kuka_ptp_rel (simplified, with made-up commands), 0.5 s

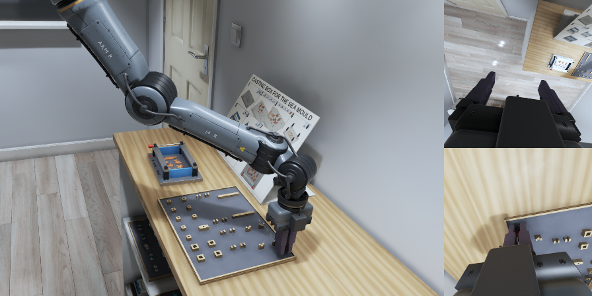R joints 28 10 32 47 25 -75 34, 488 -522 30, 0 0 -100, -100 0 0, 10. L joints 153 49 -142 106 -83 35 131, 440 374 555, 0 0 -100, 0 -100 0, 94. Torso joints 726. Base. Camera -6 -1152 665, 39 81 -44, 91 -40 8

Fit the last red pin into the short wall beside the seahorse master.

R: PTP_REL {A1 -8.68, A2 -1.84, A3 -5.51, A4 19.82, A5 -0.27, A6 -12.45, A7 -8.74}
R: GRIP(0.4)
